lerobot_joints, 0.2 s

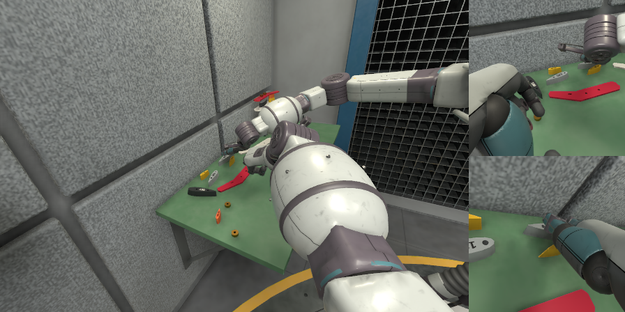R joints 106 42 -99 80 48 -79 102, 877 -354 844, -1 0 -100, 58 -81 0, 35, tips 72 128 91, 37 177 119, 6 190 126. L joints 103 42 -81 117 59 -56 75, 676 -49 1025, -12 -43 -89, -97 25 1, 35, tips 23 -20 140, 24 -96 141, 8 -55 92. Torso joints 457. Base. Camera 587 525 1422, 28 -83 -49, -96 -28 -8
{"right_j1.pos": 106.0, "right_j2.pos": 42.3, "right_j3.pos": -98.7, "right_j4.pos": 79.5, "right_j5.pos": 48.2, "right_j6.pos": -79.1, "right_j7.pos": 101.7, "right_grip.pos": 29, "right_thumb_x.pos": 72.1, "right_thumb_y.pos": 128.0, "right_thumb_z.pos": 91.4, "right_index_x.pos": 37.5, "right_index_y.pos": 177.2, "right_index_z.pos": 119.4, "right_middle_x.pos": 6.3, "right_middle_y.pos": 189.8, "right_middle_z.pos": 125.7, "left_j1.pos": 103.4, "left_j2.pos": 42.4, "left_j3.pos": -81.4, "left_j4.pos": 117.1, "left_j5.pos": 58.9, "left_j6.pos": -56.1, "left_j7.pos": 74.6, "left_grip.pos": 29, "left_thumb_x.pos": 23.5, "left_thumb_y.pos": -20.2, "left_thumb_z.pos": 139.6, "left_index_x.pos": 23.6, "left_index_y.pos": -95.6, "left_index_z.pos": 141.3, "left_middle_x.pos": 8.4, "left_middle_y.pos": -54.7, "left_middle_z.pos": 92.5, "t1.pos": 457.0, "forward.pos": 0.0, "left.pos": 0.0, "turn_left.pos": 0.0}

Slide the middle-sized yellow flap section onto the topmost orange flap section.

{"right_j1.pos": 105.0, "right_j2.pos": 41.2, "right_j3.pos": -98.6, "right_j4.pos": 78.1, "right_j5.pos": 47.4, "right_j6.pos": -78.2, "right_j7.pos": 102.1, "right_grip.pos": 30, "right_thumb_x.pos": 72.1, "right_thumb_y.pos": 128.0, "right_thumb_z.pos": 91.3, "right_index_x.pos": 37.4, "right_index_y.pos": 177.2, "right_index_z.pos": 119.4, "right_middle_x.pos": 6.6, "right_middle_y.pos": 189.5, "right_middle_z.pos": 126.5, "left_j1.pos": 103.4, "left_j2.pos": 42.4, "left_j3.pos": -81.3, "left_j4.pos": 117.2, "left_j5.pos": 58.8, "left_j6.pos": -56.1, "left_j7.pos": 74.7, "left_grip.pos": 29, "left_thumb_x.pos": 23.4, "left_thumb_y.pos": -20.1, "left_thumb_z.pos": 139.6, "left_index_x.pos": 23.5, "left_index_y.pos": -95.7, "left_index_z.pos": 141.2, "left_middle_x.pos": 8.1, "left_middle_y.pos": -54.9, "left_middle_z.pos": 92.1, "t1.pos": 457.1, "forward.pos": -0.1, "left.pos": -0.1, "turn_left.pos": 0.0}
